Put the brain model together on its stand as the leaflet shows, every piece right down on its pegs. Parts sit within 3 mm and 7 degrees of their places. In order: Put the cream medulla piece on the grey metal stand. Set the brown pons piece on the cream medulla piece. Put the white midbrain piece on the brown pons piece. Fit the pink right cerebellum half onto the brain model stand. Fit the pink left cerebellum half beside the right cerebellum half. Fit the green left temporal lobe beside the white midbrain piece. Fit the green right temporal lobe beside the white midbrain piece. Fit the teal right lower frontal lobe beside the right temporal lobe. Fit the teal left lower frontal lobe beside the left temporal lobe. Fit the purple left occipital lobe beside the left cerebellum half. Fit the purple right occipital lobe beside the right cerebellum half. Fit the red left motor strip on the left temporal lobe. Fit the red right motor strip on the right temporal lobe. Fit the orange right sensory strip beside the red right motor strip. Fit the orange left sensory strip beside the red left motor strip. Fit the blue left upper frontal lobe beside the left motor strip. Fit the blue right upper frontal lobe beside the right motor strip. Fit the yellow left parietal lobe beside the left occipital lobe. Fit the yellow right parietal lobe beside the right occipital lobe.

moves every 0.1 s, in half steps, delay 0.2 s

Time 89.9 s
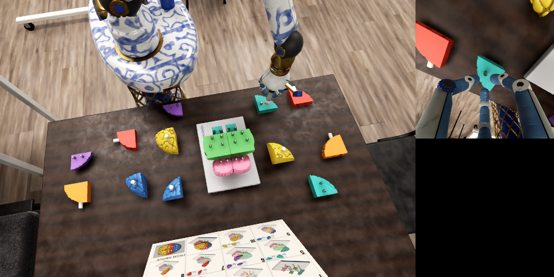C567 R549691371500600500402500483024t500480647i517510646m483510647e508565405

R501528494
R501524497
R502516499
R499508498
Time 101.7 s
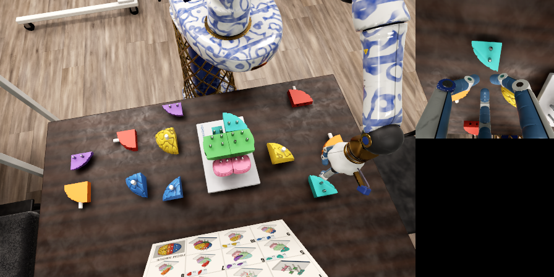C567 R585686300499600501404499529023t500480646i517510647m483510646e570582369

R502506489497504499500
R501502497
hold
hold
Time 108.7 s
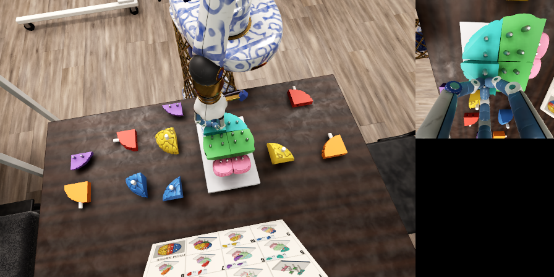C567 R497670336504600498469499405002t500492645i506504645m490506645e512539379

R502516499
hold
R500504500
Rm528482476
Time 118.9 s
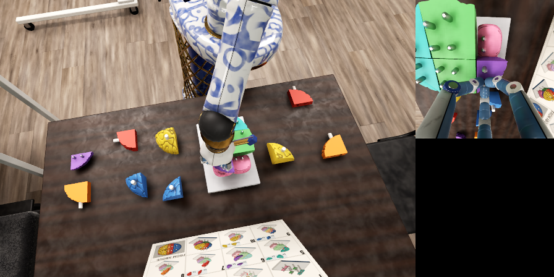C567 R500674307501600500469501405002t500490644i507504645m493504645e520554361

R500500500t500507496i490494494m510494494
Rt500499500i501500500m499500500
R500498500t500499500i501501500m499501500
R500496500t500499500i501501500m499501500
R500496500t500499499i501501499m499501499
R500492500t500497499i502501499m498501499
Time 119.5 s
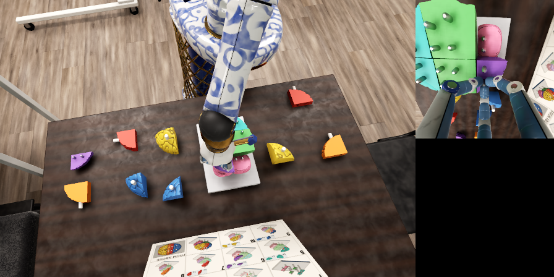C567 R500673307501600500469501405007t500487645i510505646m491505646e520554361

R500484500i502501499m498501499
R500468500t500498500i502501500
R500456500t500499501i503502501m496502501
R500462500t500499502i503502502m496502502
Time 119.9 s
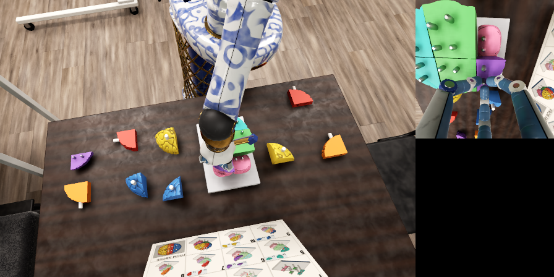C567 R500671306501600500469501405010t500485644i511506645m489506645e520553362

R501476502t500498502i503502502
R500488500m498502501
hold
Ri501501500
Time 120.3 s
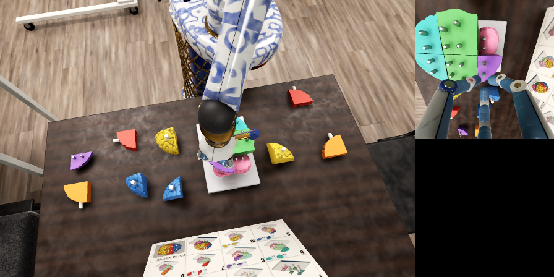C567 R500664307501600500469501405017t500483646i514508646m486508646e520549366

hold
hold
B501493500
B502481500
B504468500
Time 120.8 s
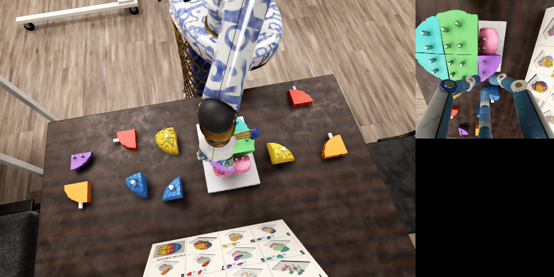C567 R500664307501600500469501405019t500483646i515509647m485509647e520549366

B505458500
B506451501
B506450501
B505452500
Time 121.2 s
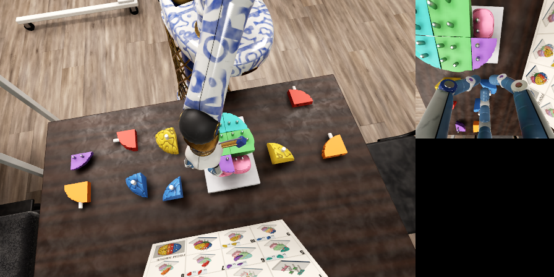C567 R490664300501600500469501405019t500482646i515509647m485509647e510549359

B505459500
B504469500
B502483500
hold
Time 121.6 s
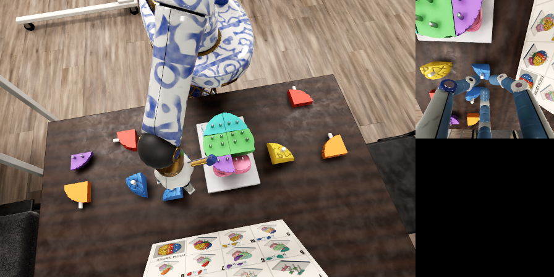C567 R472664289501600501469501405019t500482646i515509647m485509647e493549349

hold
hold
hold
hold
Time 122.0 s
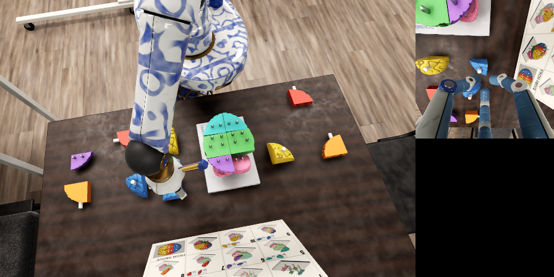C567 R469663287501600500469501405019t500482646i515509647m485509647e490549347

hold
R500486500t500498500i502501500m498501500
R497474502
R481470508500494500500t500498500
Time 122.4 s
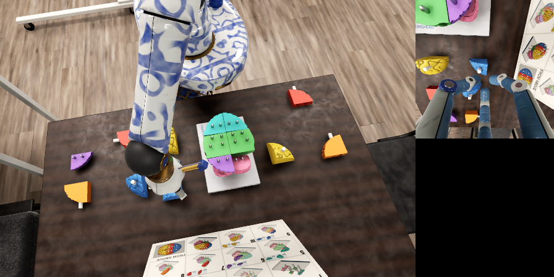C567 R469663287501600501469501405019t500482646i515509647m485509647e489549347

R463474513500488500500
R441488520500480500500
R422502527500474500500
R406522531500470500500
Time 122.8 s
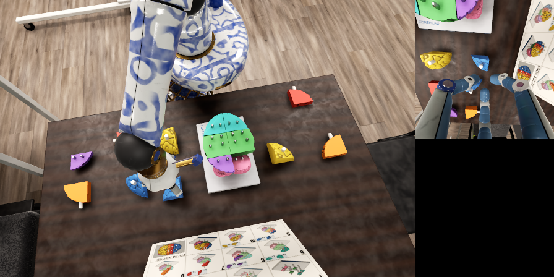C567 R465658289501600500473501404023t500480647i517510647m483510647e487546350

R398536534500468500500
R394542536499466503500
R393542537499466503500
R391544538498464501500
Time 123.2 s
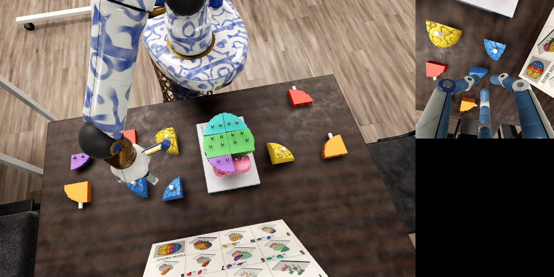C567 R446662295502600500495501400024t500480647i517510647m483510647e476546349

R391544538498464501500
R391542538499464503500
R393542537501466502500
R390542537498466501500
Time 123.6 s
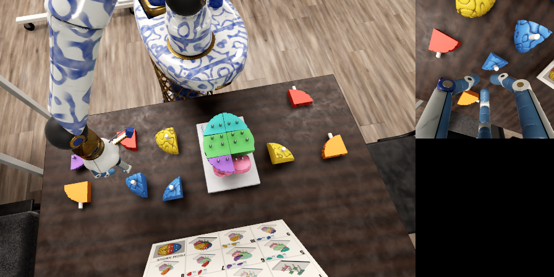C567 R423671303501600500521500402024t500480647i517510647m483510647e461551347

R393542537498466501500
R399540536498466501500
R408538532499470503500
R424532526499476503500
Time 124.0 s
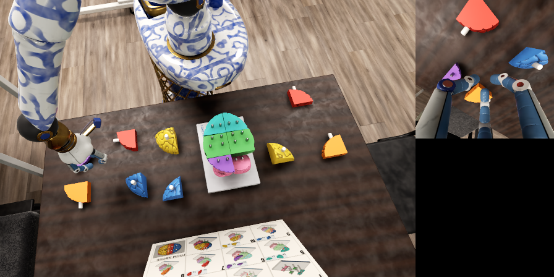C567 R400681312501600500545500411024t500480647i517510647m483510647e443559348

R442526521499480503500
R461518514498486501500
R477510508
R491504504500498500500
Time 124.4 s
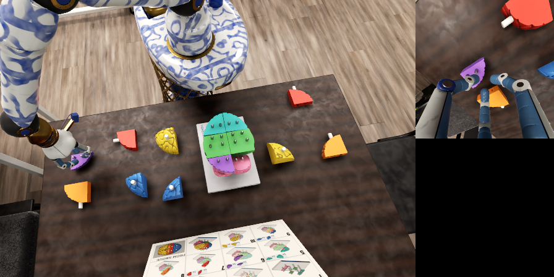C567 R384688318501600500561500421024t500480647i517510647m483510647e430567351

hold
R500500500
hold
hold
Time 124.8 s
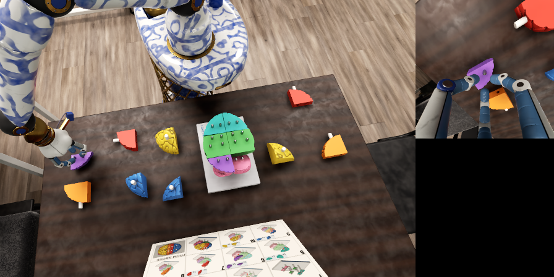C567 R381689319501600500564500423024t500480647i517510647m483510647e428569352

R502508503499500503500
R503516508
R503526508
R503530508
R501526504501498502500
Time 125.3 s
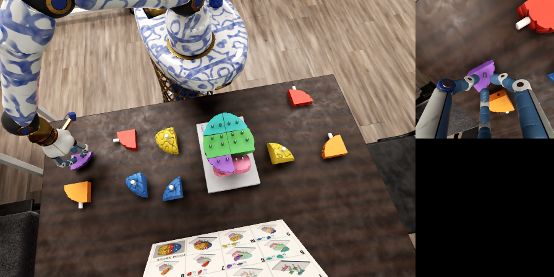C567 R381692320499600500564500423024t500480647i517510647m483510647e428569352

R501518502
R500510500500500500500
hold
hold
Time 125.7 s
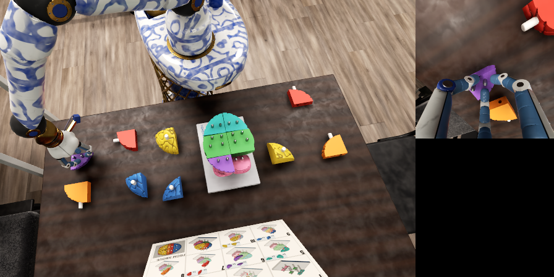C567 R381697321499600500565501424024t500480647i517510647m483510647e427572351

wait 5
Rt500505500i496497500m504497500
hold
Rt500505500i496497500m505497500
Rt500505500i495497500m505497500
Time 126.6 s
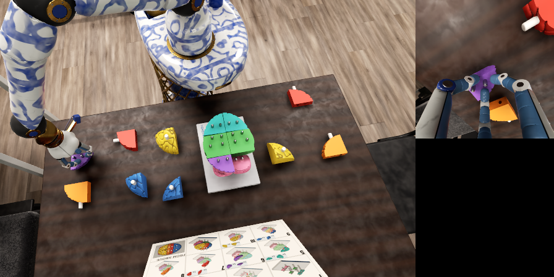C567 R381697321499600500564501424023t500481647i517510647m483510647e426573351

Rt500505500i495497500m505498500
Rt500503500i497499500m502499500
Rt500508496i489494494m511494494
Rt500514492i481489487m519489487
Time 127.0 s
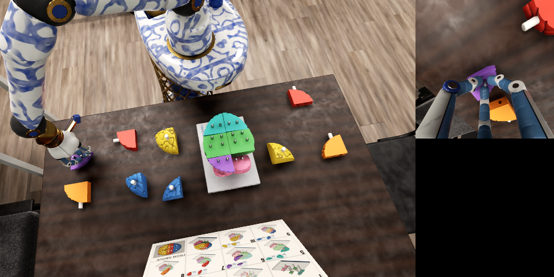C567 R381697321499600500564501424009t500488647i511506647m489506647e426573351

R500490500t500511494i486492491m515491491
R500476500t500511494i485491490m516491490
R513466498t500513493i483491489m517490489
R534462497m518490488
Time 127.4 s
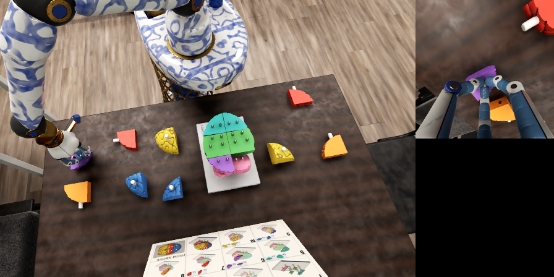C567 R381696321499600500564501424003t500490646i509505646m491505646e426572351

R564460496t500515491i481489486m520489486
R595462492t500517490i478488484m522488484
R618464489t500518489i476487482m524487482
R625464490t500519489m524486481e582444494
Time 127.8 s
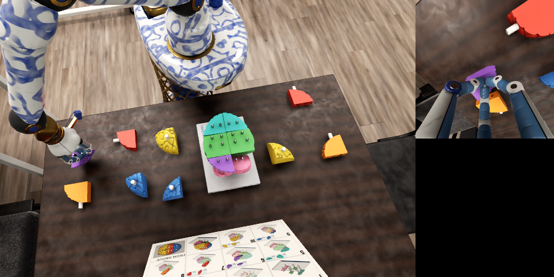C567 R388689320499600500564501424003t500491645i509505646m492505646e432564352

R628462490i476486482
R628462490t500518489
R628462490
R628462490t500517489i477487483m524487482
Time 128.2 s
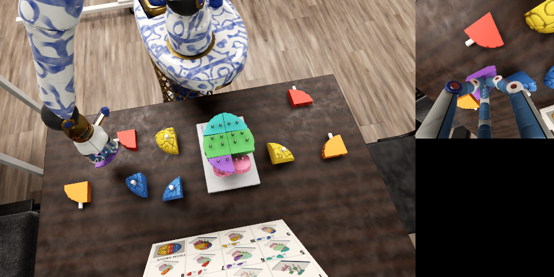C567 R414681318498600500564501424003t500491645i508505645m492505646e449552352

R627462488
R628464490
R628464490501500497500
R628462490
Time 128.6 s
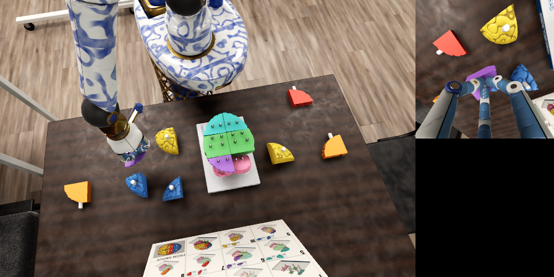C567 R441673315498600500564501423003t500491645i509505645m492505646e466543355

R626462491
R625462490
R625466490
R627470488
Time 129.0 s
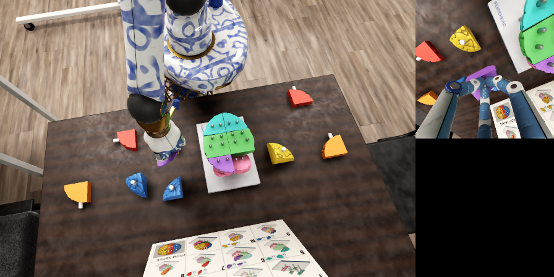C567 R468665313499600499564500423003t500491645i508505645m492505646e481537361

R628478490
R629484489m524486481
R623492491501500497500
R612500491
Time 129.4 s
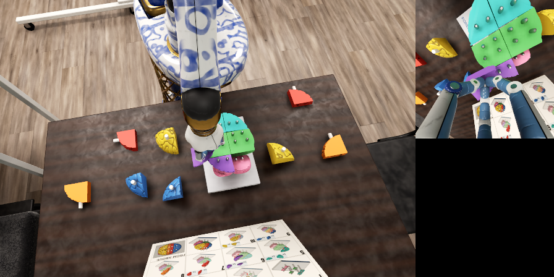C567 R495659310499600500564501423003t500491645i508505645m492505646e492536366

R591514493
R569534495
R544542497
R521534498
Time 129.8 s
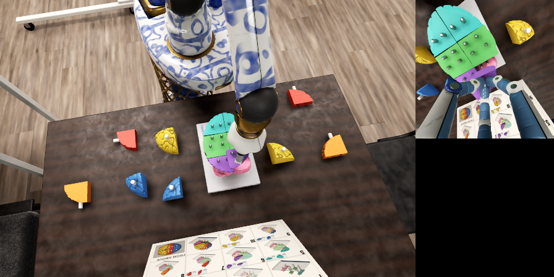C567 R519659308499600500564501423003t500491645i508505645m492505646e501539364

R506518498
R500508500
R500502500
hold
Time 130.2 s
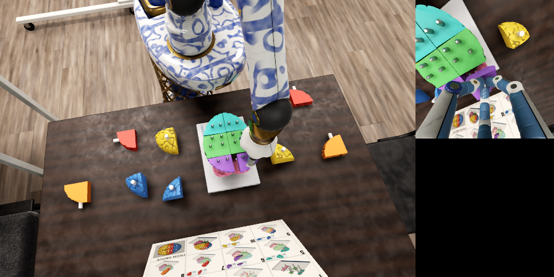C567 R525666308499600500564500423003t500491645i508505645m492505646e506543360

hold
hold
R492502506498498501500
R483506511497496502500
R484506513497496502500
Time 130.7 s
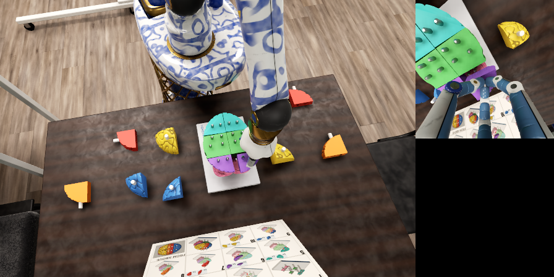C567 R525666308500600500564500423003t500491645i508505645m492505646e506543359

R487504509
R492510506498498501500
R497514502
R498518501
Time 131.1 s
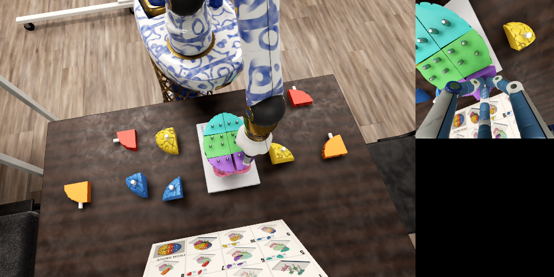C567 R522668310499600498566499425003t500491645i508505645m492505646e505542360

R500520500
R498520501
R500516500
R500508500
